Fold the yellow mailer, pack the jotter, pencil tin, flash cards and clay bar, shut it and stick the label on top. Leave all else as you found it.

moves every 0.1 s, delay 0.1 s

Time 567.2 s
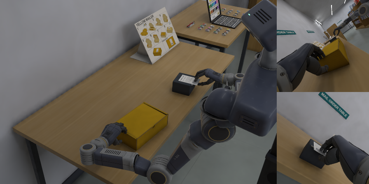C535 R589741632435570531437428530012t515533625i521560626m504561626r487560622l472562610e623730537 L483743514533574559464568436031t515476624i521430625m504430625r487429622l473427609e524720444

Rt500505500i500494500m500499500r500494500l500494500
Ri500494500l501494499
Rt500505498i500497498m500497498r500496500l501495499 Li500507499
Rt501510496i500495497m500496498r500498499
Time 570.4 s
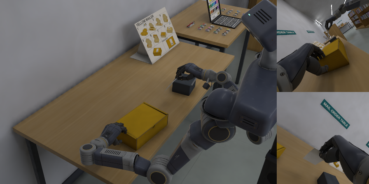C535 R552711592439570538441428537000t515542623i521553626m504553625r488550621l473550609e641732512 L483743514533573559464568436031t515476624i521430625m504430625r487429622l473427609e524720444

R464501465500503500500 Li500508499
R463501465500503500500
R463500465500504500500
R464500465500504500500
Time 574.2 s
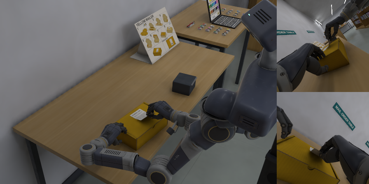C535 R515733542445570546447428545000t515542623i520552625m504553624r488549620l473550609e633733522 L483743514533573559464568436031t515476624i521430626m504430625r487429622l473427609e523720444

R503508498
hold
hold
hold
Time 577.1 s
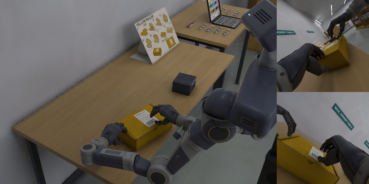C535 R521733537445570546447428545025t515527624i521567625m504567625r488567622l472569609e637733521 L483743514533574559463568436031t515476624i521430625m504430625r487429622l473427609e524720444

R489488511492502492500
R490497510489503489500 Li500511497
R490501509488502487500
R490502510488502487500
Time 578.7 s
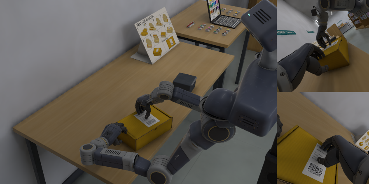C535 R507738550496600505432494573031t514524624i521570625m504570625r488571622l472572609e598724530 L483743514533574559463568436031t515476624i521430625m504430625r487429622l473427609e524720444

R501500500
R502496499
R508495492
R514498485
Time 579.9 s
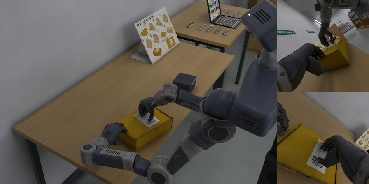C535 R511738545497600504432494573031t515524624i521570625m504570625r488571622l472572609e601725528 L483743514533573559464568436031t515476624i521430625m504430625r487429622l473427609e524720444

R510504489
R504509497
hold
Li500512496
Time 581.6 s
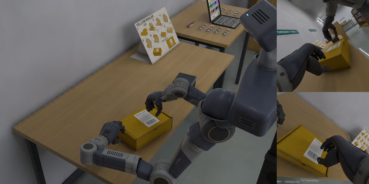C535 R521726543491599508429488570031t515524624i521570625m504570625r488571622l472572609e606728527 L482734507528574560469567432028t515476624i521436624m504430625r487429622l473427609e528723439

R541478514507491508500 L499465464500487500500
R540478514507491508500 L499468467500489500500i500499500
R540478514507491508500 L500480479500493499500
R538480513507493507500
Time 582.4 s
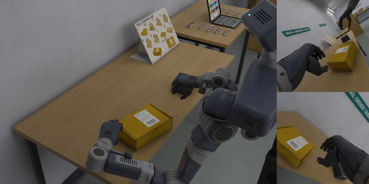C535 R549710553469593520422463550031t515524624i521570625m504570625r488571622l472572609e633733521 L481717489514575565485567427031t515476624i521430625m504430625r487429622l473427609e535727434

R501500499
hold
hold
hold
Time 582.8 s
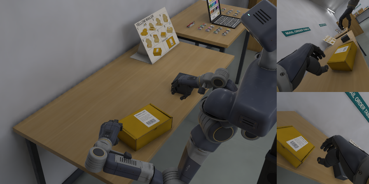C535 R549710553469593520422463550031t515524624i521570625m504570625r488571622l472572609e633733521 L481717489514575565485567427031t515476624i521430625m504430625r487429622l473427609e535727434

hold
R502500499
hold
hold
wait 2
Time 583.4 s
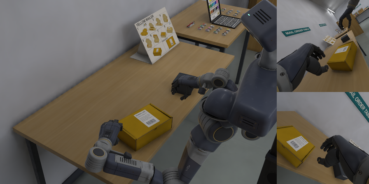C535 R549710553469593520422463550031t515524624i521570625m504570625r488571622l472572609e633733521 L481717489514575565485567427031t515476624i521430625m504430625r487429622l473427609e535727434

hold
hold
hold
hold
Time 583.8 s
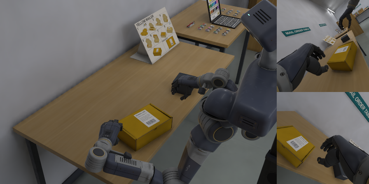C535 R549710553469593520422463550031t515524624i521570625m504570625r488571622l472572609e633733521 L481717489514575565485567427031t515476624i521430625m504430625r487429622l473427609e535727434

hold
hold
hold
hold
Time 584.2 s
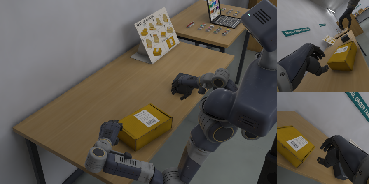C535 R549710553469593520422463550031t515524624i521570625m504570625r488571622l472572609e633733521 L481717489514575565485567427031t515476624i521430625m504430625r487429622l473427609e535727434

done
